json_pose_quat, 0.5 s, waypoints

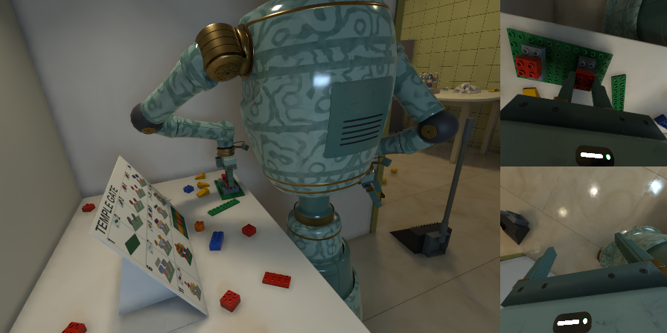R 26 -335 732, -34 -30 -89, -62 78 -3, 110. L 328 165 811, 0 0 -100, -99 14 -1, 30. Base. Camera -567 457 1240, 85 -37 -37, -42 -90 -8
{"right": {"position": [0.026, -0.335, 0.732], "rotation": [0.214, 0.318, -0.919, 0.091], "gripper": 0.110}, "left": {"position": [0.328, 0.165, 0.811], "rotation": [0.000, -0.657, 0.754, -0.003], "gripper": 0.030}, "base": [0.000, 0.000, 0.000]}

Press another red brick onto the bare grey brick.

{"left": {"position": [0.328, 0.166, 0.795], "gripper": 0.000}}
